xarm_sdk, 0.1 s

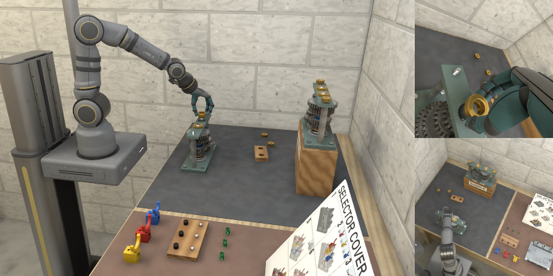R 393 232 1005, 0 0 -100, 82 58 0, 31, tips 12 17 105, 20 60 106, 5 60 105. Base. Camera 669 -1031 1478, -18 89 -41, 98 20 0
arm.set_servo_cartesian([392.9, 232.2, 1004.8, 179.7, -0.1, 125.3])
arm.set_gripper_position(322)
arm.move_thumb(12.4, 16.9, 104.5)
arm.move_index(20.3, 59.9, 105.7)
arm.move_middle(5.2, 60.1, 105.2)
base.move(0.0, 0.0, 0.0)

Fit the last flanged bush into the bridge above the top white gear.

arm.set_servo_cartesian([393.6, 232.2, 995.4, 179.7, -0.1, 125.3])
arm.set_gripper_position(169)
arm.move_thumb(15.0, 47.0, 94.3)
arm.move_index(18.1, 43.7, 101.3)
arm.move_middle(4.8, 45.6, 100.1)
